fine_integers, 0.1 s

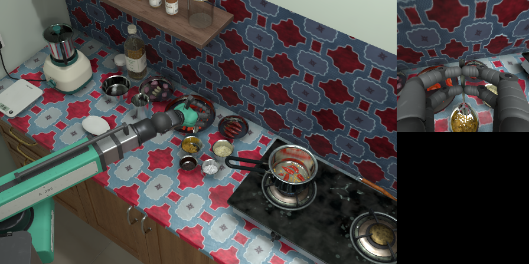R 415 -694 999, 54 -69 -48, -79 -61 -3, 0, tips 18 -8 129, 18 6 129, -18 9 130, -18 -8 131. Camera -875 -470 2481, 62 -10 -78, -16 -99 0
41544,-69396,99945,21318,-10830,12839,0,1805,-843,12912,1842,560,12865,-1842,882,13020,-1842,-820,13091

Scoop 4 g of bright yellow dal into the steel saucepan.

41541,-69398,97624,21163,-10752,13014,12,1805,-813,12923,1842,464,12848,-1842,451,12781,-1842,-337,12795
